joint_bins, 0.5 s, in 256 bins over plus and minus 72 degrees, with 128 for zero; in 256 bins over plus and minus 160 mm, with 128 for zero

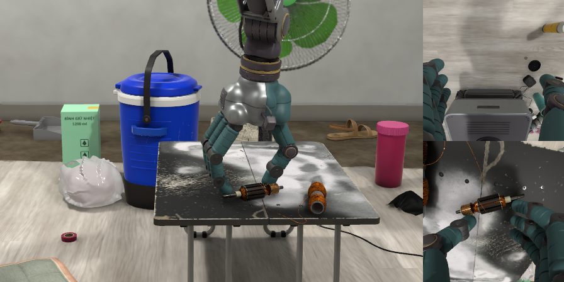R joints 54 96 -70 52 -81 -46 55, 232 -949 323, 8 -14 -99, 98 17 5, 76, tips 0 -53 232, 37 51 234, 0 51 235, -37 51 235. L joints -23 82 -18 86 -4 19 114, 651 -32 479, 0 0 -100, 0 -100 0, 202, tips 0 120 232, 37 -117 234, 0 -117 234, -37 -117 234. Torso joints 7. Camera 394 519 799, -6 -96 -26, -100 5 1

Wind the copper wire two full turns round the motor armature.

128 128 128 129 127 128 129 95 128 128 128 128 128 128 128 128 128 128 128 128 128 128 128 128 128 128 128 255 128 128 128 128 128 128 128 128 128 128 128 128 128
